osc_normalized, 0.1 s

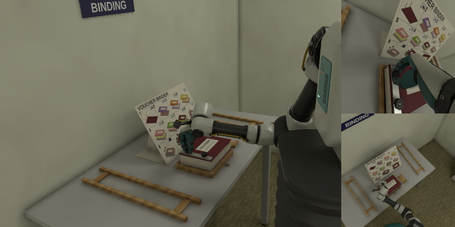R 471 -434 95, 0 1 -100, 64 -77 0, 18, tips 14 31 124, 24 66 126, 6 63 125, -10 42 58, -22 41 53. Base. Camera 235 659 696, 25 -90 -36, -97 -23 -9

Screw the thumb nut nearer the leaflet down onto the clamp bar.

[0.004, 0.001, -0.001, 0.005, 0.000, -0.332, 0.92, 0.001, -0.007, 0.001, 0.000, 0.000, 0.000, 0.000, 0.000, 0.000, 0.000, 0.000, 0.000, 0.000, 0.000, 0.000, 0.000, 0.000, 0.000]
